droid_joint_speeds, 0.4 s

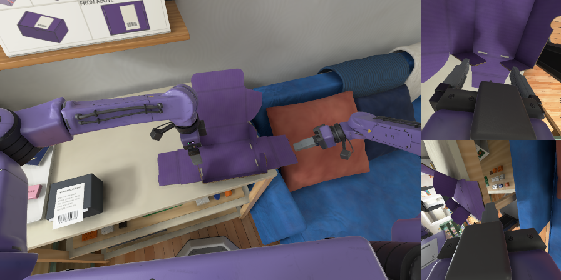R joints 97 68 38 74 11 -77 -17, 464 -381 782, 5 79 -61, 4 -61 -79, 0. L joints 91 26 81 103 -63 -90 18, 445 8 877, 0 -11 -99, -100 -7 1, 94. Torso joints 716. Base. Head -6 57. Camera 119 -7 1418, 54 -6 -84, -11 -99 0

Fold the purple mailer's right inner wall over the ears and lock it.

[-0.01, -0.01, 0.00, -0.01, 0.01, 0.00, 0.00, 1.00, -0.03, 0.01, -0.05, 0.05, -0.12, 0.08, 0.02, 0.00, 0.000, 0.000, 0.000, 0.000, 0.00, 0.00]
